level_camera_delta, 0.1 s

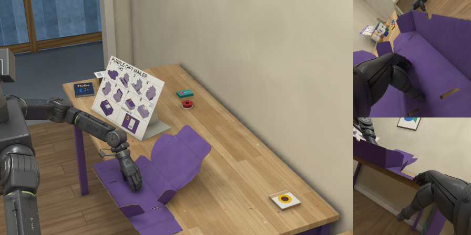R -177 1362 1399, 25 69 68, 64 -64 42, 81, tips 13 -13 102, 18 91 103, 3 92 104, -10 93 101, -24 90 84. L -196 1326 1741, 6 100 3, -52 0 85, 75, tips 10 4 105, 16 -85 105, 1 -82 104, -10 -84 102, -23 -83 89. Base. Camera 2118, 0 50 87, 100 0 0

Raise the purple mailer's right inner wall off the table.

R518533512501499498500t501501499i500500499m500501500l500500500 L496514500502501503498t503499500i502502501m502499502r500500500l500499499 B500500500
